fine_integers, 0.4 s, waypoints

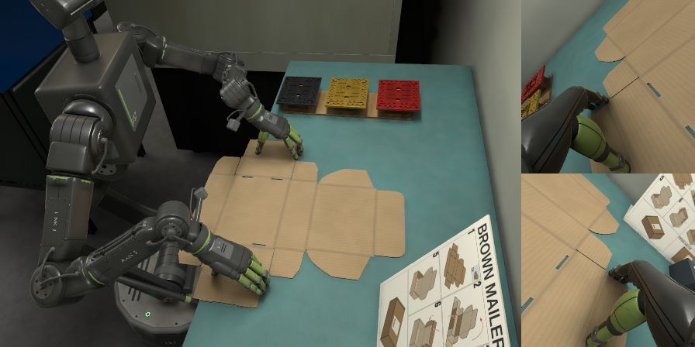R 379 -418 865, -1 1 -100, 98 -20 -1, 96, tips 15 -12 123, 21 106 124, 4 107 125, -13 107 122, -28 104 102. L 462 -11 864, -1 3 -100, -98 20 2, 96, tips 15 12 123, 22 -103 125, 4 -110 125, -13 -107 122, -28 -104 102. Base. Camera 539 -938 1690, -10 71 -69, 99 4 -11
37911,-41835,86467,-24221,-19868,-6,9600,1505,-1227,12299,2103,10615,12405,400,10713,12544,-1252,10672,12161,-2814,10440,10220,46188,-1100,86431,-19812,24267,511,9600,1506,1215,12303,2211,-10309,12517,380,-10997,12458,-1253,-10688,12156,-2814,-10443,10219,0,0,0

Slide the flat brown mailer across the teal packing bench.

36422,-41872,86087,-24108,-19671,294,9600,1492,-1200,12307,2112,10562,12425,332,10107,12607,-1256,10666,12164,-2816,10434,10224,45183,-1083,86156,-19885,24676,400,9600,1504,1196,12310,2104,-10553,12429,451,-10319,12558,-1257,-10691,12154,-2816,-10437,10222,-48,8,-2
